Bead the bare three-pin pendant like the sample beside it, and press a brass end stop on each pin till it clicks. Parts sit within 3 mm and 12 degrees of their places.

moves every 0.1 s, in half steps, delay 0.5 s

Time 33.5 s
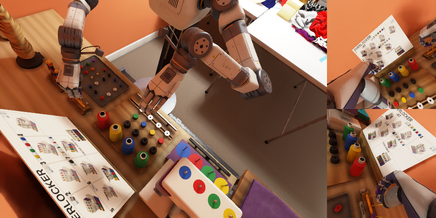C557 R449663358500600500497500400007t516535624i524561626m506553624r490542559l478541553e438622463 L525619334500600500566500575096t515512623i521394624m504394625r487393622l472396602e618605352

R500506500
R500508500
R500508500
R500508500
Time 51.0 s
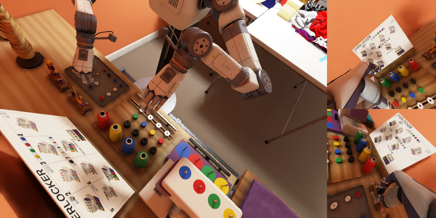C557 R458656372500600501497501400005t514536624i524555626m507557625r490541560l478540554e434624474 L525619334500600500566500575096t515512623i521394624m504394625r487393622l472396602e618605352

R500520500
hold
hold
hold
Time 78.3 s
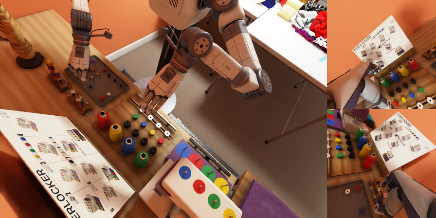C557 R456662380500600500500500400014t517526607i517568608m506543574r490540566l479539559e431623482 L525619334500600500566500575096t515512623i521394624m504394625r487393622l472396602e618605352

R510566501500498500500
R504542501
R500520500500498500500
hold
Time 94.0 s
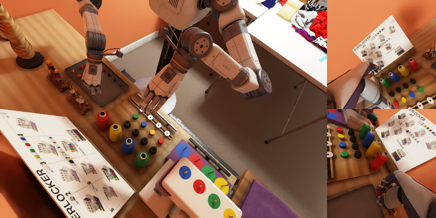C557 R464674374500600500497500400010t514533624i524558626m506558625r490540559l479540553e439631477 L525619334500600500566500575096t515512623i521394624m504394625r487393622l472396602e618605352

R448494451
R467512463
R486514482
R495510495
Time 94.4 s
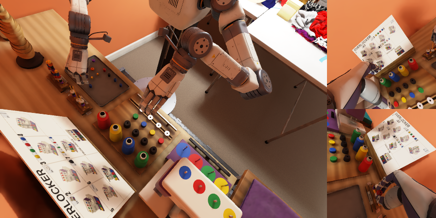C557 R452656372500600500497500400010t514533624i524558626m506558625r490542558l479541553e432622475 L525619334500600500566500575096t515512623i521394624m504394625r487393622l472396602e618605352

hold
hold
hold
Rt503508498
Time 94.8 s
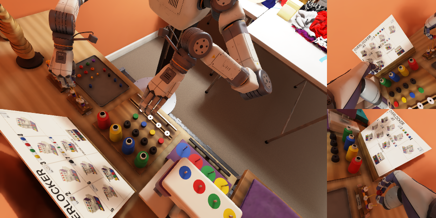C557 R443655363500600500497500400010t514533624i524558626m506558625r490542558l478541553e432617469 L525620334500600500566500575096t515512623i521394624m504394625r487393622l472396602e618605352

R500502500
R500504500
R500508500
R502508500
R502508500
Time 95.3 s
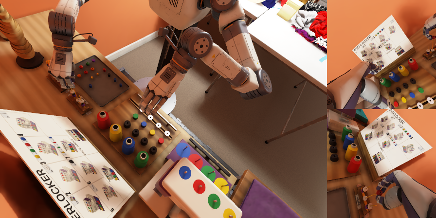C557 R443656363500600500497500400010t514533624i524558626m506558625r490542558l478541553e432618469 L525619334500600500566500575096t515512623i521394624m504394625r487393622l472396602e618605352

R500506500
R500506500
R500506500
R500508500
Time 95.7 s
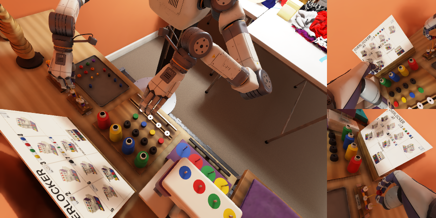C557 R443656363500600500497500400011t515532624i524558626m506558625r490542558l478541553e433618469 L525619334500600500566500575096t515512623i521394624m504394625r487393622l472396602e618605352

R500508500
hold
hold
hold
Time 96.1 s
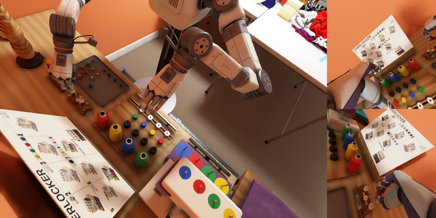C557 R443658363500600500497500400011t515532624i524558626m506558625r490542558l478541553e433619469 L525619334500600500566500575096t515512623i521394624m504394625r487393622l472396602e618605352

R500514502
R500528500
R500548500
R500558500
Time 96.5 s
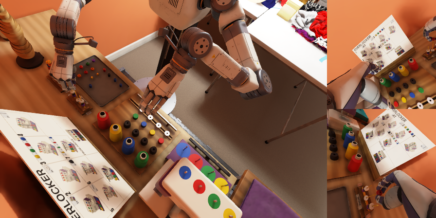C557 R443659363500600500497500400011t515532624i524558626m506558625r490542558l478541553e433619469 L525619334500600500566500575096t515512623i521394624m504394625r487393622l472396602e618605352

R500566502
R500566502
R500554500
R500540500
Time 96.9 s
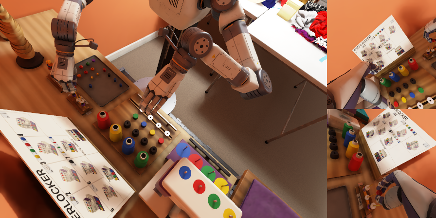C557 R443662363500600500497500400011t515532624i524558626m506558625r490542558l478541553e434620469 L525619334500600500566500575096t515512623i521394624m504394625r487393622l472396602e618605352

R500520500
hold
hold
hold
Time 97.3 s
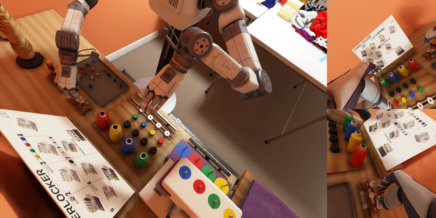C557 R443673363500600500497500400011t515532624i524558626m506558625r490542558l478541553e437625470 L525619334500600500566500575096t515512623i521394624m504394625r487393622l472396602e618605352

Rt500504499i499497499m500499500
R498496500t499500500i500499500m500499500
R498486500t500498500i500502500m500502500
R500470500t501496500i500504500m500504500e488484500
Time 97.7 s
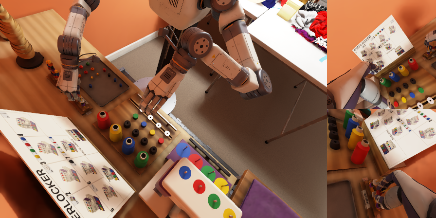C557 R443679363500600500497500400011t515532624i524558626m506558625r490542558l478541553e438627470 L525619334500600500566500575096t515512623i521394624m504394625r487393622l472396602e618605352

R500442500t501493499i500510499m500509499r500500502l500500502
R500414500t500495500i500508499r500499504
R504392503t499499500i500504499m500504500l501497503
R511394512r500500504l501498503
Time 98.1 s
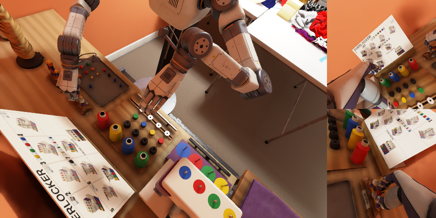C557 R443678363500600500497500400012t515531625i524559626m506559626r490542558l478541553e438627470 L525620334500600500566500575096t515512623i521394624m504394625r487393622l472396602e618605352

R531426539i500499500r500501503l501499504
R547474569r500500502
R539528584r500500502
R519566583l500500501e493528582
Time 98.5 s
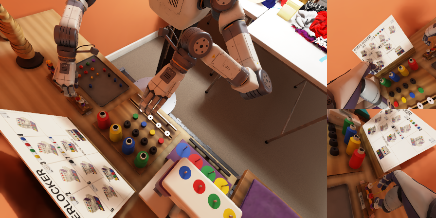C557 R443668363500600500497500400026t516526624i524567626m506566625r490541560l478541554e435622470 L525619334500600500566500575096t515512623i521394624m504394625r487393622l472396602e618604352

R503590579r500499501
R498598570500500498500r500499501
R497598550
R498596530
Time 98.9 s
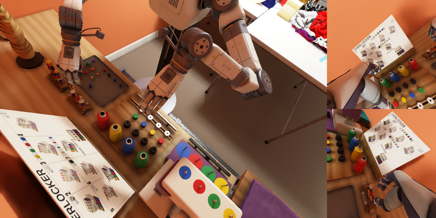C557 R449654372499600500497500400025t515527624i524567625m506567625r490541564l479539559e431619474 L525620334500600500566500575096t515512623i521394624m504394625r487393622l472396602e618604352

R500574512
R501550504
R500524500
hold
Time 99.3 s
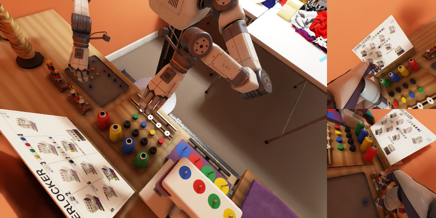C557 R450669386500600500497500400025t515527624i524567625m506567625r490540566l479539559e431625490 L525619334500600500566500575096t515512623i521394624m504394625r487393622l472396602e618605352

hold
hold
R500516500t500503500i499499500m500498500
R500530500t501507499i499497500m500496499r500501498l500500498
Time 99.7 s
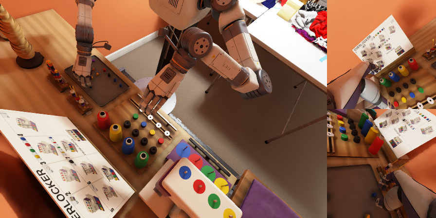C557 R450684390500600500497500400025t515527624i524567625m506567625r490540566l479539559e434630495 L525620334500600500566500575096t515512623i521394624m504394625r487393622l472396602e618604352

R500538502t500502500i500499500m500499500r500501500l501500500
R500530500t500499500i500499500r500500501l500500501
R500524500
R500516500
hold
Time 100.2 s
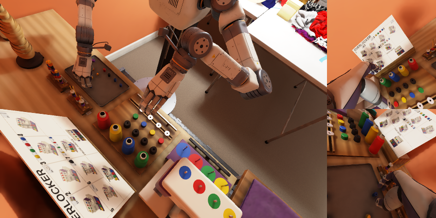C557 R450686390500600500497500400024t515527624i524567625m506567625r490540566l479539559e434631495 L525619334500600500566500575096t515512623i521394624m504394625r487393622l472396602e618604352

R500502500
hold
hold
Rt500504500i500496500m500495500
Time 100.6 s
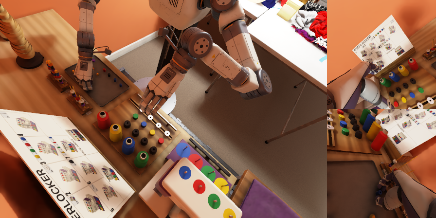C557 R450692390500600500497500400021t515529624i523565625m506565625r490540566l478539560e436633495 L525619334500600500566500575096t515512623i521394624m504394625r487393622l472396602e618604352

hold
Rt500504500i500495500m500495500
Rt500504500i500495500m500495500
Ri500495500m500495500
Rt500504500i500495500m500495500
Rt500499500i500499500m500494500
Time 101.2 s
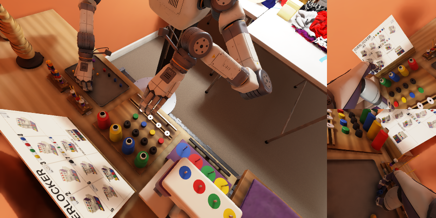C557 R450693390500600500497500400021t515529624i523565625m506565625r490540566l478539560e436633495 L525619334500600500566500575096t515512623i521394624m504394625r487393622l472396602e618605352

Rt500503499i500498499m500499499
Rt501508498i499497499m500498498r500500497l501500498
Rt501507498i500498499m500500498
Ri499497499m500498499r500500497l501500497
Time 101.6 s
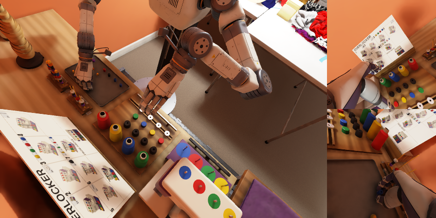C557 R450693390500600500497500400009t515534624i524558626m506557626r490540566l478539560e436633495 L525619334500600500566500575096t515512623i521394624m504394625r487393622l472396602e618605352

Rr500500497
R500494500r500500497l500500498
R500484500l500501498
R500460500r500501498
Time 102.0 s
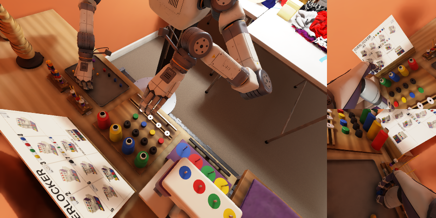C557 R450693390500600500497500400007t515534624i524557625m506556625r490540566l478539559e436633495 L525619334500600500566500575096t515512623i521394624m504394625r487393622l472396602e618605352

R500434498m500497499l500501498
R500412488e475468489
R500402472t501506499r500501499e476464468
R502400454
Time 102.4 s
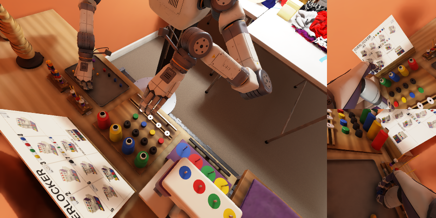C557 R450693390500600500497500400006t515535624i524557625m506556625r490540562l479539556e436633495 L525619334500600500566500575096t515512623i521394624m504394625r487393622l472396602e618605352

R504404442r500501499
R501408436i500496499
R495412431
R481432429l500501499
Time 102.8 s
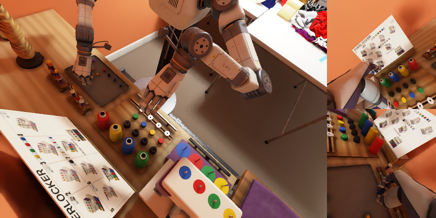C557 R450681389500600500497500400006t515535624i523557625m507556625r490541560l478540554e433629495 L525619334500600500566500575096t515512623i521394624m504394625r487393622l472396602e618604352

R463464428t501507498r500500499
R458494442
R469512463
R484514484
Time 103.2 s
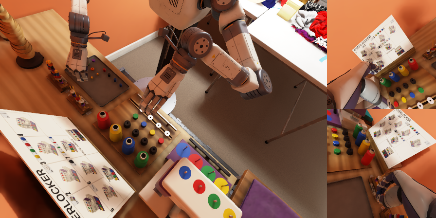C557 R451664381500600500497500400006t515535624i524557626m507556625r490542559l478540553e431623483 L525620334500600500566500575096t515512623i521394624m504394625r487393622l472396602e618604352

R495510495
hold
hold
hold
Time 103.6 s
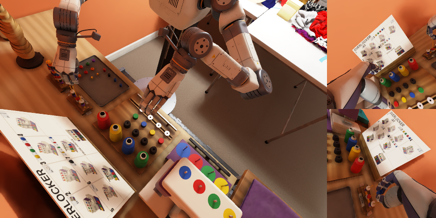C557 R445653366501600500497500400005t515536624i524556626m507556625r490542558l478541553e432618470 L525620334500600500566500575096t515512623i521394624m504394625r487393622l472396602e618604352

hold
R498502500
R498504500
R500508500
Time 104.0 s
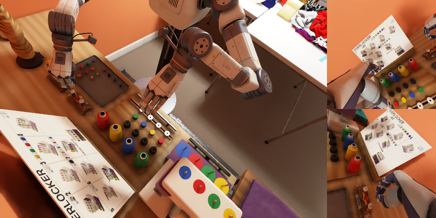C557 R443655363500600500497500400005t515536624i524556626m507556625r490542558l478541553e433618469 L525619334500600500566500575096t515512623i521394624m504394625r487393622l472396602e618604352

R502508500
R500508500
R500506500
R500506500
R500506500
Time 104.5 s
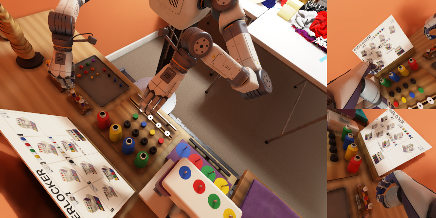C557 R443656363500600500497500400005t515536624i524556626m507556625r490542558l478541553e433618469 L525619334500600500566500575096t515512623i521394624m504394625r487393622l472396602e618604352

R500508500
R500508500
R500506500
hold
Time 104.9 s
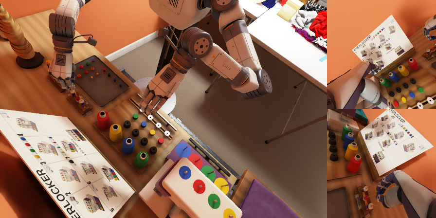C557 R443657363500600500497500400005t515536624i524557626m507556625r490542558l478541553e433619469 L525619334500600500566500575096t515512623i521394624m504394625r487393622l472396602e618604352

hold
hold
R500512500
R500526500
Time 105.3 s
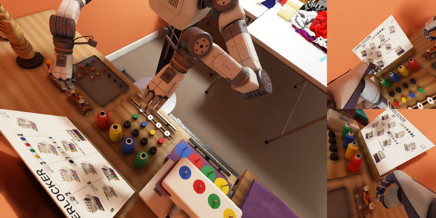C557 R443659363500600500497500400005t515536624i524557626m507556625r490542558l478541553e433619469 L525619334500600500566500575096t515512623i521394624m504394625r487393622l472396602e618604352

R502546500
R500558500
R500568500
R500566500t502507498i498495499e512518502
R502554500
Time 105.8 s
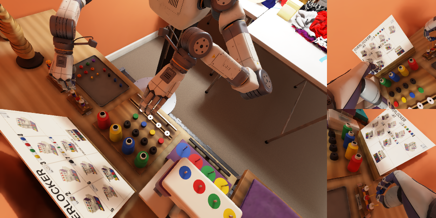C557 R443660363500600500497500400005t515536624i524557626m507556625r490542558l478541552e433620469 L525619334500600500566500575096t515512623i521394624m504394625r487393622l472396602e618604352

R500538500
R500520500
hold
hold
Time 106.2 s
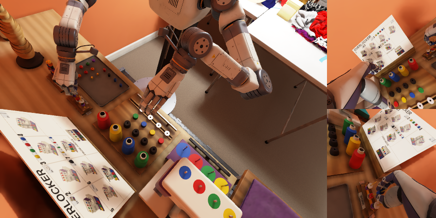C557 R443670363500600500497500400005t515536624i524557626m507556625r490542558l478541552e436624470 L525619334500600500566500575096t515512623i521394624m504394625r487393622l472396602e618604352

hold
Rt501504499i500498499m500499499
R500498500t500501500i500499500m500499500
R500488500t500498500i500502500m500502500
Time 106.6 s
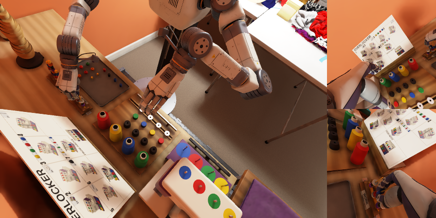C557 R443679363500600500497500400006t516536624i524557626m507556625r490542558l478541552e438626470 L525619334500600500566500575096t515512623i521394624m504394625r487393622l472396602e618604352

R500472500t500496500i500504500m500504500
R500446500t500490499i501512499m500512499r500500502l500500501
R500420500t500491500i499511499m500511500r500498503
R500400500t500495500i499506499m500507500r500497504l501497503
R505396507r500498504l501498504
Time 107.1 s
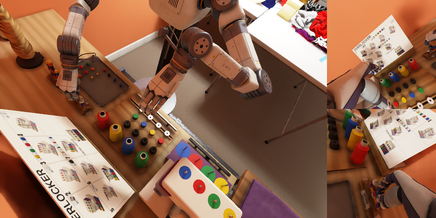C557 R443679363500600500497500400007t516535625i524557626m507556625r490542558l478541552e438626470 L525619334500600500566500575096t515512623i521394624m504394625r487393622l472396602e618604352

R524418534i500499500r500500502l500499502
R542452562t500501500r500500502l500500502e476492545
R532498587r500500502l500500502
R509528596
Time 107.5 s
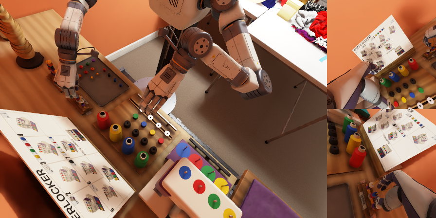C557 R443669363500600500497500400025t515527624i524567626m507566625r490541560l478541553e435623470 L525619334500600500566500575096t515512623i521394624m504394625r487393622l472396602e618604352

R486548601l500500502
R474552599r500501501
R470554599
R471554597
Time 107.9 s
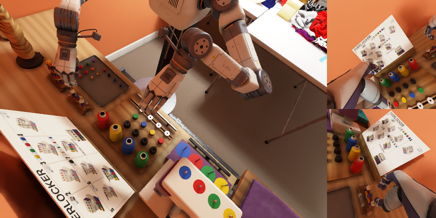C557 R447653369500600500497500400027t515526624i523568625m507568625r490540563l478539557e431618473 L525620334500600500566500575096t515512623i521394624m504394625r487393622l472396602e618605352

R473556595
R474560589
R479572566
R487580539
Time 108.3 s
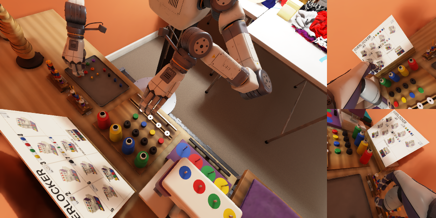C557 R446660388500600500497500400027t515526624i523568625m507568625r490540565l478539559e428621493 L525619334500600500566500575096t515512623i521394624m504394625r487393622l472396602e618605352

R496568516
R500546502
R500522498
R500508500
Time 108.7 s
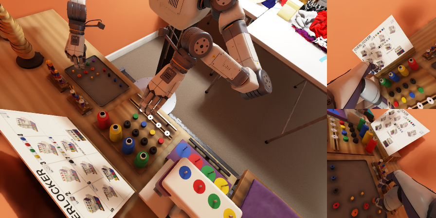C557 R441671407500600500497500400027t515526624i523568625m507568625r490540566l478539559e428620513 L525619334500600500566500575096t515512623i521394624m504394625r487393622l472396602e618605352

hold
hold
hold
R500514500
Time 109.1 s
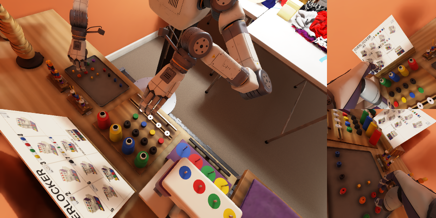C557 R439684412500600500497500400027t515526624i523568625m507568625r490540566l478539559e430622517 L525620334500600500566500575096t515512623i521394624m504394625r487393622l472396602e618605352

R500530500e503504494
R500538500
R498532500
R500524500
R500516500
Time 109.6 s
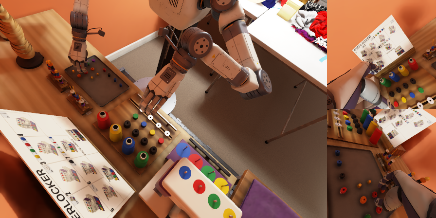C557 R439685412500600500497500400027t515526624i523568625m507568625r490540566l478539559e430623517 L525619334500600500566500575096t515512623i521394624m504394625r487393622l472396602e618605352

R500508500
hold
R500500500
hold
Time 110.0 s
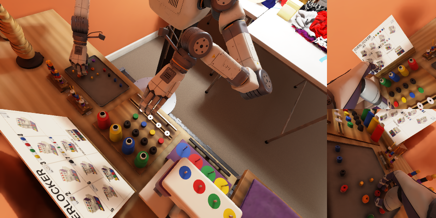C557 R439691412500600500497500400027t515526624i523568625m507568625r490540566l478539559e431624516 L525619334500600500566500575096t515512623i521394624m504394625r487393622l472396602e618604352

hold
Rt500505500i500496500m500495500
hold
Rt500505500i500495500m500495500
Rt500504500i500495500m500495500
Rt499504500i500495500m500495500
Rt499502500i500495500m500495500
